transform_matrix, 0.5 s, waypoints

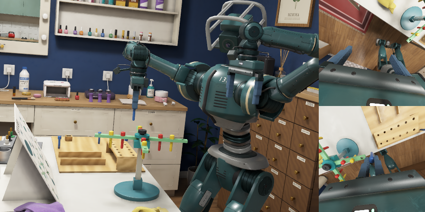R 408 -136 294, 0 0 -100, -43 -90 0, 15. L 297 349 418, 0 0 -100, 0 -100 0, 110. Base. Camera 1265 1336 603, -54 -82 -17, -84 54 10
right matrix: 0.902 -0.431 -0.001 0.408 -0.431 -0.902 -0.001 -0.136 -0.001 0.001 -1.000 0.294; gripper: 0.015
left matrix: 1.000 0.000 0.000 0.297 0.000 -1.000 0.001 0.349 0.000 -0.001 -1.000 0.418; gripper: 0.110
base: 0.000 0.000 0.000

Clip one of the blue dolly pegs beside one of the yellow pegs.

right matrix: 0.906 -0.423 0.006 0.414 -0.423 -0.906 0.003 -0.085 0.004 -0.005 -1.000 0.291; gripper: 0.000
left matrix: 1.000 0.000 0.001 0.297 0.000 -1.000 -0.001 0.349 0.001 0.001 -1.000 0.418
